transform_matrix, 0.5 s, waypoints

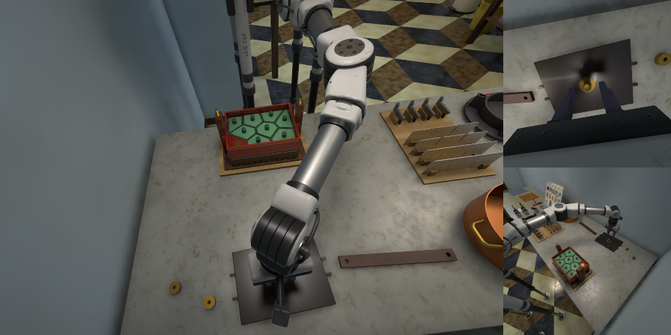R 909 -228 78, 10 0 -99, -1 -100 0, 44. Base. Camera 981 -255 623, -56 3 -83, 19 98 -9
matrix: 0.995 -0.008 0.101 0.909 -0.008 -1.000 -0.003 -0.228 0.101 0.002 -0.995 0.078; gripper: 0.044
base: 0.000 0.000 0.000

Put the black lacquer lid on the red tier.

matrix: 0.995 -0.017 0.099 0.897 -0.016 -1.000 -0.013 -0.223 0.100 0.011 -0.995 0.023
